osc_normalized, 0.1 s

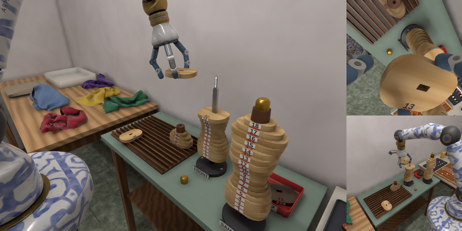R 566 42 1111, 10 -24 -97, 36 -89 26, 86, tips 0 -50 146, 45 24 147, -45 25 147. Base. Camera 121 -441 1275, 60 67 -44, 73 -68 -4

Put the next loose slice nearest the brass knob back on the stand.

[0.031, -0.077, 0.043, -0.009, 0.005, -0.106, 0.00, 0.000, 0.000, 0.000, 0.000, 0.000, 0.000, 0.008, 0.000, -0.001, 0.000, 0.000, 0.000]
